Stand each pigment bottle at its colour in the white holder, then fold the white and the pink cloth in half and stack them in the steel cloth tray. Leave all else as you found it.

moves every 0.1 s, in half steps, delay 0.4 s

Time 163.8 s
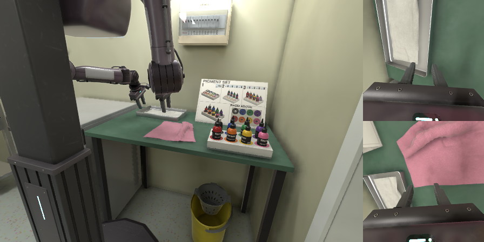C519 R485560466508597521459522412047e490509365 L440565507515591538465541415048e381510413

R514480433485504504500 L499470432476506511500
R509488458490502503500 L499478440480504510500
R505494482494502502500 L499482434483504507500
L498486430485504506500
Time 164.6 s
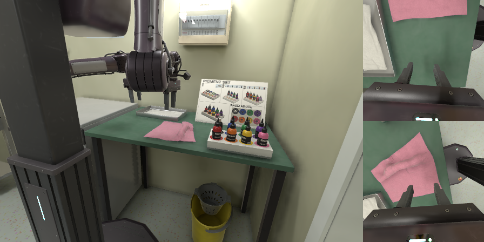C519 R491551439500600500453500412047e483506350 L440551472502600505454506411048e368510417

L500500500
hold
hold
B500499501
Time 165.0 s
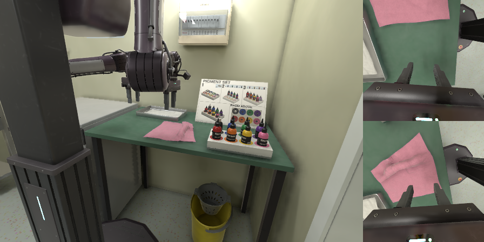C519 R491551439500600500453500412047e483506350 L440551465500600500453500412048e368510417

B501493504
B503482511
B505469519
B507459526
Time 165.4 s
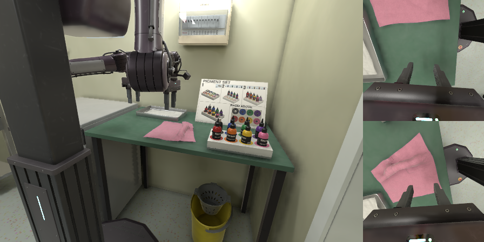C519 R491551439500600500453500412047e484506350 L440551466500600500453500412048e368510417

B508452530
B509448533
B510447533
B509451531
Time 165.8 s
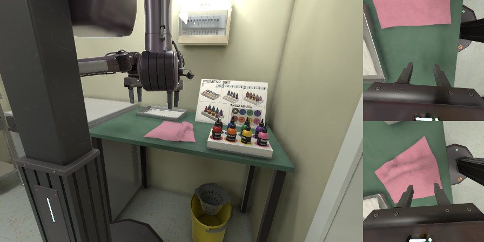C519 R498551441500600500458500409047e497506352 L446551465500600500458500409048e378510413

B507458527
B506467521
B504478514
B501491506
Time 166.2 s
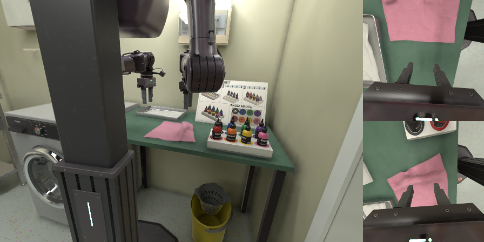C519 R516551446500600500467499406047e522506358 L462551465500600500467500406048e398510406

hold
hold
hold
hold
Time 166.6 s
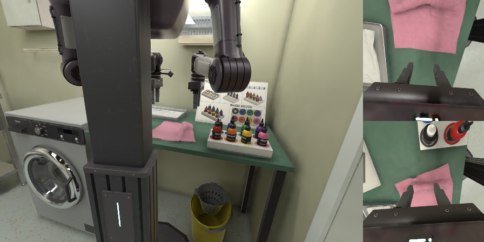C519 R523551450500600499471499404047e534506361 L468551466500600500471500404048e406510403

hold
hold
hold
hold
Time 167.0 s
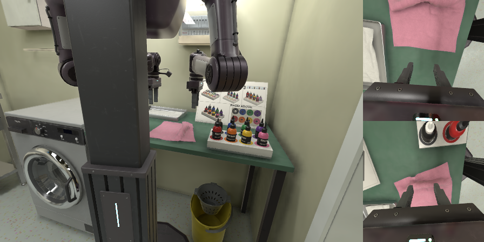C519 R521551449500600500471500404047e533506361 L466551465500600500471500404048e406510403

hold
R496504518500498500460
R493510541500498500460 L500502498
R488516569500496500460 L504512498500498500500
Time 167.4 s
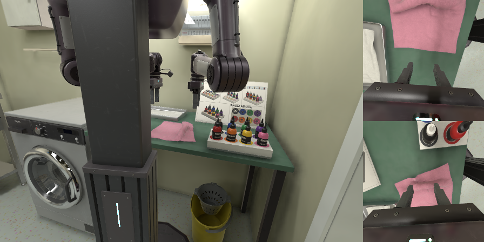C519 R522551449500600500471500404047e533506361 L467551466500600500471500404048e406510403

R484522590502494500500 L508526495500494500500
R483524602502492500467 L513544491500492500500
R482526598502492500500 L515554487500490500500
R485534582502494500500 L513548487500492500500
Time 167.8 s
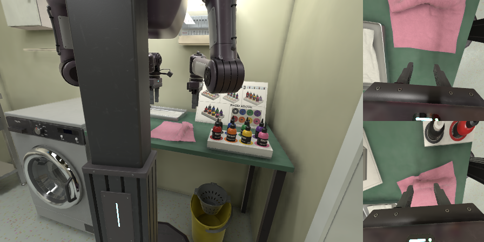C519 R521553458500600499473499404033e531509370 L468552465500600500472500404048e407510403

R489546559502496500500 L509534489500494500500
R495570531 L505516494
R499590506
R500592496
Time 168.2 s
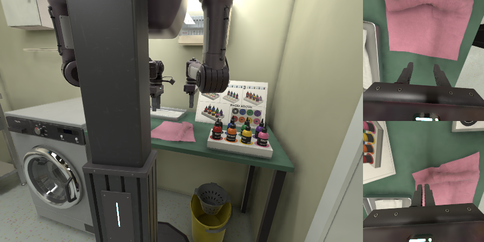C519 R517560479500600499478499402005e527511390 L471563464500600500478500402048e410511400

R500580496
R500558498
R498536498
R500516498
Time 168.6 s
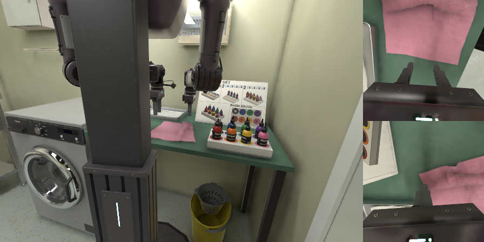C519 R517578483500600500479500402000e523510394 L471565463500600500479500402048e411511399

hold
hold
hold
hold
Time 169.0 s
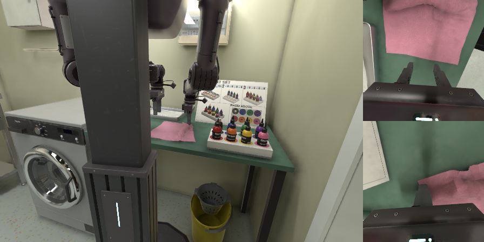C519 R517587483500600500479500402000e522510396 L471565463500600500479500402048e411511399

R502502498
R504502496
R515502493
R529502489
R541502484
R548502480
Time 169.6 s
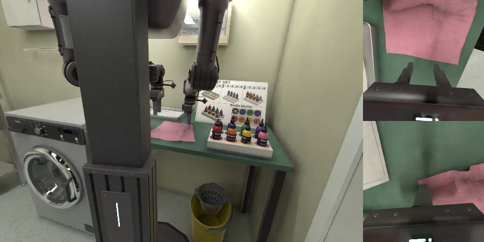C519 R517587483500600500479500402000e521510396 L471565463500600500479500402048e411511399

R550502480
R551504482
R545504482
R537504483
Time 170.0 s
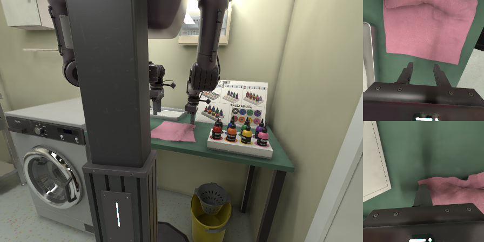C519 R524587481500600501479501402000e522510393 L471565463500600500479500402048e411511399

R523504488
hold
hold
hold
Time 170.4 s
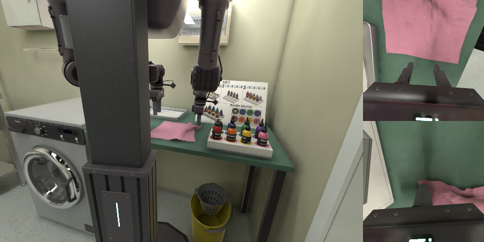C519 R533587479500600501479501402000e523511391 L471565463500600500479500402048e411511399

R505486494 L502508498
R505466492498500500540 L502518498
R499446486500500500540 L502522498502500498500
R493442468500500498540 L502520498
R483454441500500498540 L500512496
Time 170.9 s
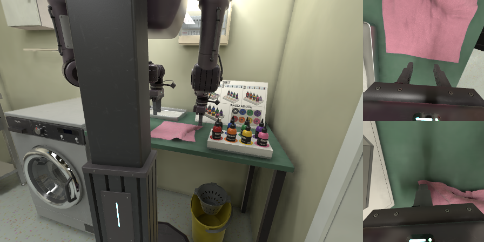C519 R533587478500600500479500402000e524511390 L471565463500600500479500402048e412511399

R477468420500500500540
R476476412498500500540
R479480414
R482486431
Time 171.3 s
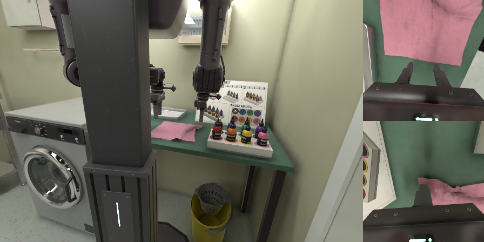C519 R533576473500600500479500402000e525511381 L472570463500600500479500402048e414511397

R488490453
R492496477
hold
L498500498
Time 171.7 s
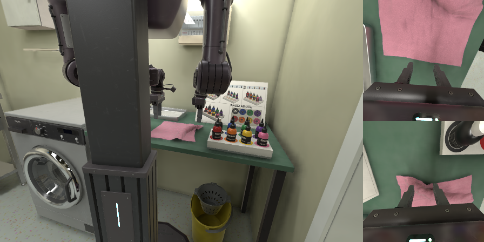C519 R528571455500600500479500402048e525508364 L472570463501600500479500402048e414511397

R500498498
hold
hold
R487506489500502500460 L492490499500502500500
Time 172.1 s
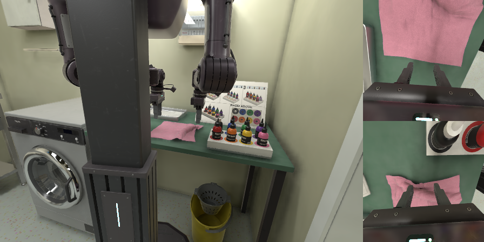C519 R527570451500600499479500402048e526507361 L472570463501600500479500402048e414511397

R474516478500504500460 L484480501500506502500
R466532473502506500460 L480474502500506502500
R466544473502506500500 L482476502500506500500
R476552482 L488486499
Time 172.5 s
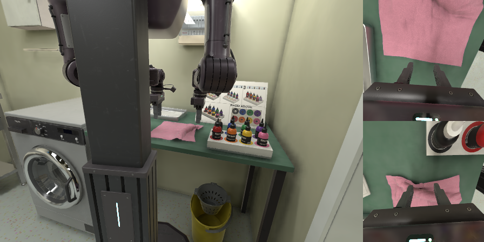C519 R527570451500600499479499402048e526506361 L472570463501600500479500402048e413511397

R489552493500500500464 L496496498
R498542498
R500530500
R498514498
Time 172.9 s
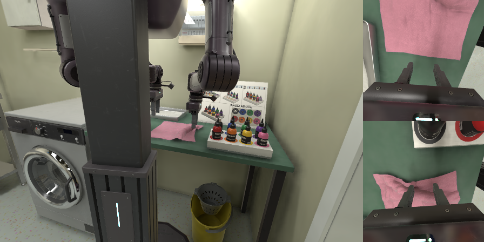C519 R520579445500600500475500403029e526505358 L468565464500600501475501403048e410511397

R500504496
R500502496
hold
hold
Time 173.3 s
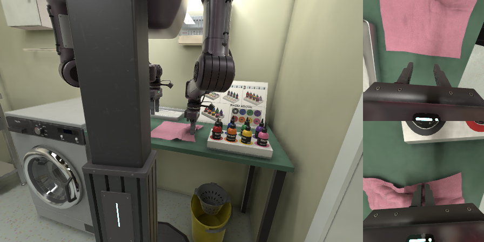C519 R520587445500600500475500403003e523506359 L468565464500600500475500403048e410511397

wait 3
R505502490
R516502477
R525502464
R527502460
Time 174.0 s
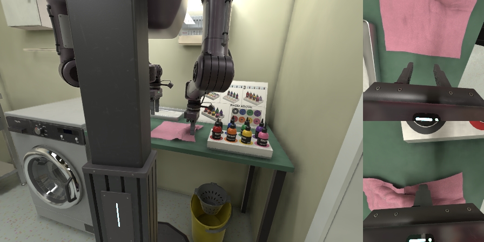C519 R520587445500600500475500403000e523506359 L468565464500600500475500403048e410511397

R521502468
R511504483
hold
hold
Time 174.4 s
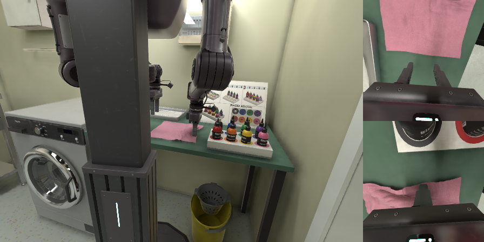C519 R524587440500600500475500403000e521503354 L468565464500600500475500403048e410511397

hold
R503482494 L508508497
R504458498500502500540 L516518495
R504436518500502500540 L517522492
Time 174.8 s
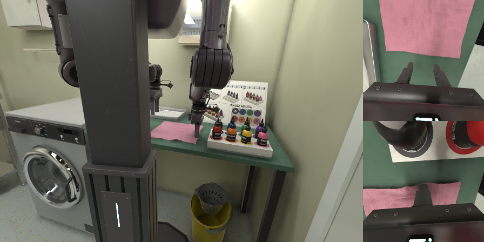C519 R525587438500600500475500403000e521503353 L468565464500600500475500403048e410511397

R503428536500500500540 L515522493
R504442544500500500540 L510512497
R505466540498502500530
R502484524
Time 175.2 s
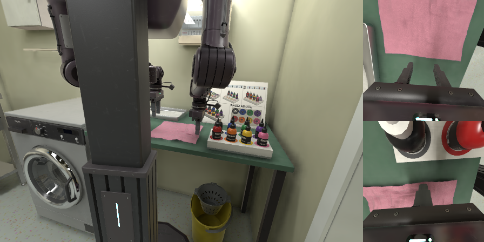C519 R526579439500600500474500403003e523503352 L471568463500600500475500403048e412511397

hold
L498500496
hold
hold
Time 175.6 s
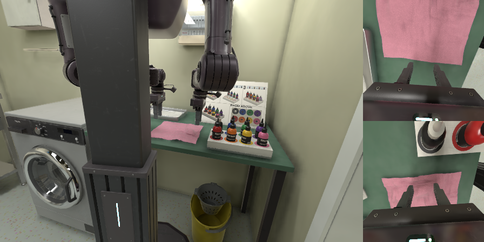C519 R527570448500600499474499404048e525506359 L472570463500600500475500403048e414511397

hold
hold
L500500500
hold
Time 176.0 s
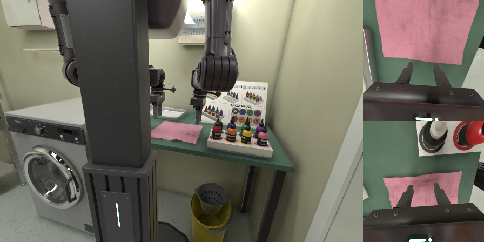C519 R527570448500600499474499404048e525506358 L472570463500600500475500403048e414511397

hold
R496512500 L500512498
R494526504502498500500 L502526498
R493542507 L504544498
R491554507502498500500 L504554498
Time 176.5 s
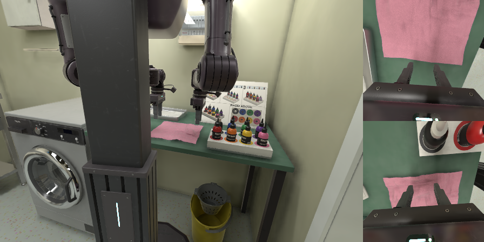C519 R527570448500600499474499404048e526506358 L472570463500600500475500403048e414511397

R494550504 L502552498
R498540500 L500542498500500500500
R498530498 L500530498
R498522498 L500522498
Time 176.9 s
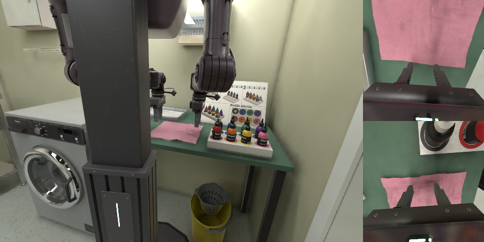C519 R525578449500600500475500403048e523506361 L473578463500600500475500403048e418511395

R500512498 L498512498
hold
L498502498
hold
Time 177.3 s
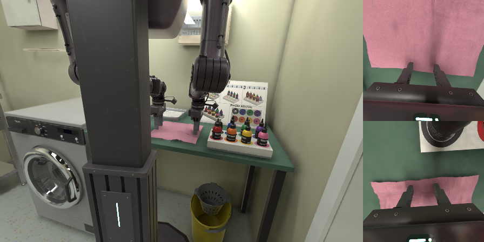C519 R525586450500600500475500403048e521507363 L473586463500600500475500403048e422510394

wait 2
L498504498
R500504498
R500504498500500500490 L498504498500500500490
R500504498500500500490 L496504498500500500490
R502504498500500500490 L496504498500500500490
hold
L496504498500500500490
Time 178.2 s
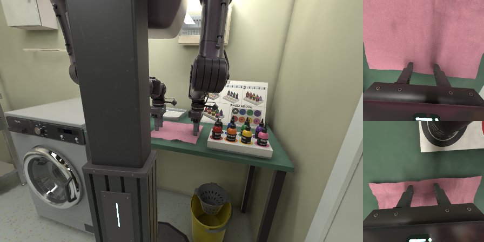C519 R525587450500600500475500403048e521507363 L473587463500600500475500403048e422510394

R500504498500500498490 L496504498500500500490
R500504498500500498490 L496504498500500500490
R500504498500500500490 L496504498500500500490
R500504498500500500490 L498504498500500500490
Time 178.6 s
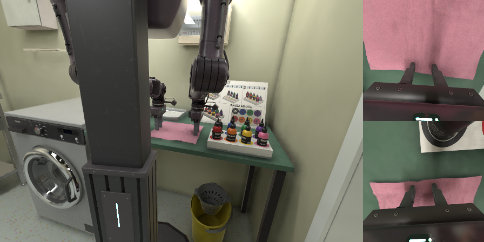C519 R525587449500600500475500403038e521507363 L473587463500600500475500403038e422510394

R500504496500500500490 L498504498500500500490
R500504496500500500490 L498504498500500500490
R500504496500500500490 L498504498500500500492
hold
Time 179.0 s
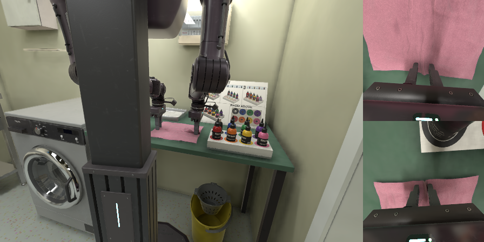C519 R525587450501600500475500403019e522507363 L473587463500600500475500403019e422510394

L498504498500500500495
R500504498500500500494
R500504500500500500495
hold
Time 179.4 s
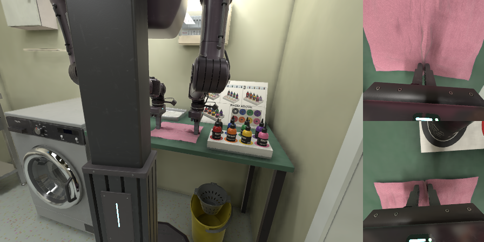C519 R525587449501600500475500403012e522507363 L473587463500600500475500403005e422510394

hold
R500488504 L498488498
R501470506504500502500 L498470500
R500454502 L500450500
R498442498506498499500 L498434498504500500500
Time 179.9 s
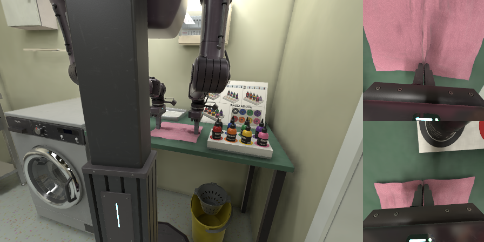C519 R525587449501600499475500403003e522507363 L473587463500600500475500403002e422510394

R500426496508498497500 L498418498508500499500
R502412496510500497500 L498408498510500499500
R502406500510500497500 L499406506510500497500
R503408510510500497500 L500410518510500497500
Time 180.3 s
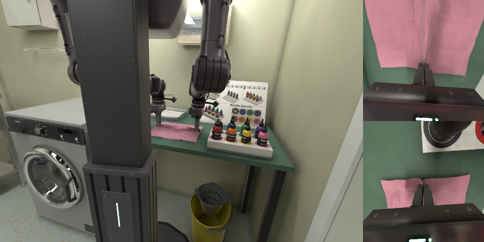C519 R525580450500600502475501403002e523506360 L473579463500600500475501403002e417511395

R505420532512502497500 L506424542512502497500
R509436557514502497500 L510444567514502497500
R513458577512502497500 L511464585512502497500
R512474589512504497500 L512480593512502497500
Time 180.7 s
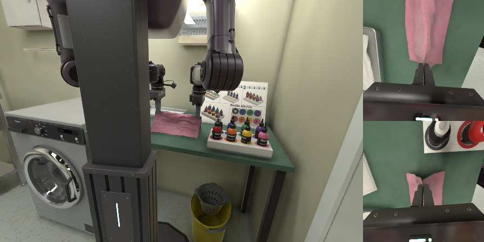C519 R526561450502600509476509403002e531504356 L473559464502600508475509404002e407510402

R504484594512504497500 L504486596512502495500
R492488593512502497500 L494488595512504497500
R478490590512502497500 L480492592514504497500
R465492587514502497500 L465494589516502495500
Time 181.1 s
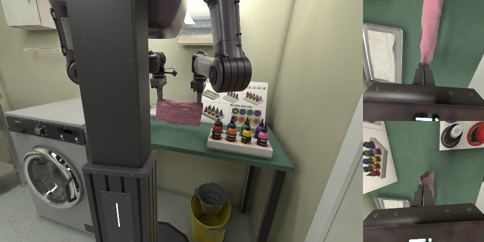C519 R528548464504598518474519405002e535508368 L475549480504598517474517405002e413509411

R457494584514502495500 L457498586514502495500
R451496580512502495500 L453498586512502497500
R451496582512502497500 L453498586512502497500
R451496582514502497500 L455500586512502497500e517488531
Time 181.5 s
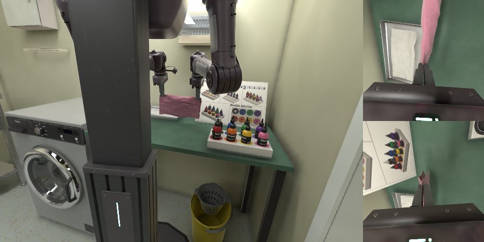C519 R526546485507596526473527408002e536510385 L473547501507597525472526408002e421508415

R451496580514502497500 L455498584514502497500e509486537
R451496580512502497500 L453496584514502497500e504482544
R453496580512502497500 L455498584514504495500e500478550
R456498578514502497500e470474567 L457500582514504495500
